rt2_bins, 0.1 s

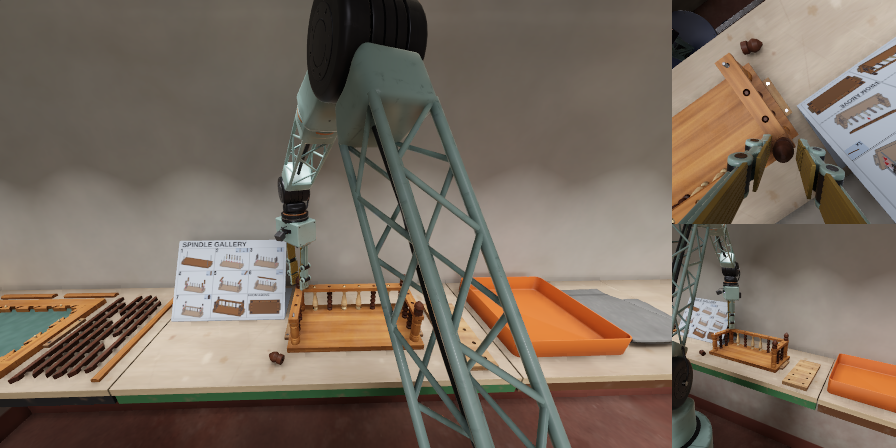R 776 50 1003, 0 0 -100, 88 47 0, 40. Base. Head -21 20. Camera 67 177 1482, 88 -34 -34, -36 -93 0

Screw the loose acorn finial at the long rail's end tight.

0 128 128 128 128 128 159 197 128 128 128 128 128
